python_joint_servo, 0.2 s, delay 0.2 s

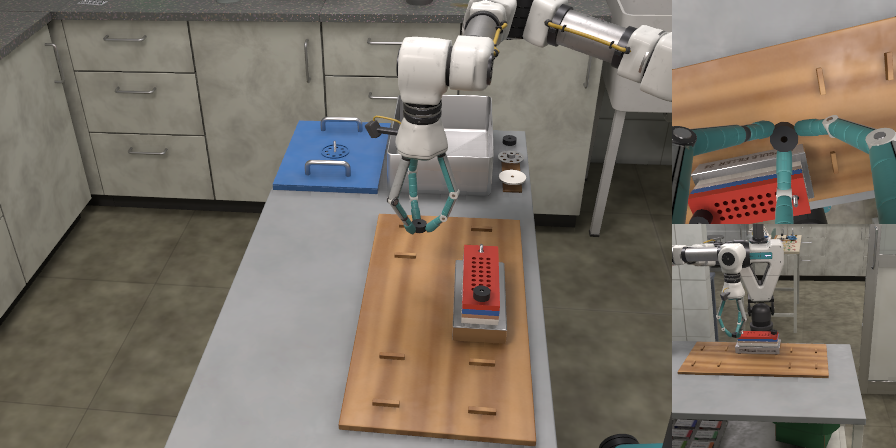R joints 107 40 -90 115 101 -94 -144, 549 -116 130, 1 0 -100, -78 -63 0, 21, tips 0 -17 198, 15 9 199, -14 8 199. Torso joints 283. Camera 659 1005 889, 2 -83 -56, -100 0 -4
arm.servo_j([1.874, 0.707, -1.570, 2.005, 1.761, -1.632, -2.515])
arm.gripper.move(0.021)
arm.move_thumb(0.000, -0.017, 0.198)
arm.move_index(0.015, 0.009, 0.199)
arm.move_middle(-0.014, 0.008, 0.199)
torso.move(0.283)

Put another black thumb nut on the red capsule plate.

arm.servo_j([1.896, 0.751, -1.538, 2.296, 1.821, -1.612, -2.597])
arm.gripper.move(0.006)
arm.move_thumb(0.000, -0.007, 0.195)
arm.move_index(0.001, 0.001, 0.194)
arm.move_middle(0.001, -0.001, 0.193)
torso.move(0.281)
